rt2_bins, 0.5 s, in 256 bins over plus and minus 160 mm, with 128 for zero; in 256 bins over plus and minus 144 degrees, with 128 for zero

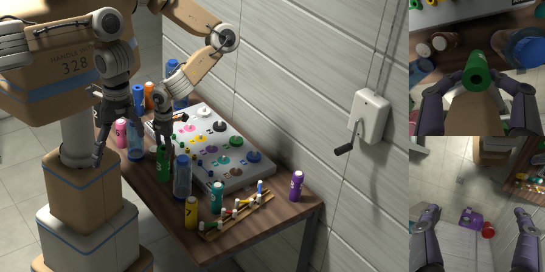R 367 -181 546, 0 0 -100, 0 100 0, 126, tips 0 -74 146, 0 74 147. L 143 236 153, -1 0 -100, 89 -46 -1, 38, tips 0 27 145, 0 -27 146. Base. Camera 1145 -931 1410, -46 64 -61, 79 61 4

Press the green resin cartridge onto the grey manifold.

0 128 129 128 128 128 128 0 128 128 128 128 128 128 146 204 170 128 128 140 209 128 128 128 128 128 129 128 128 128
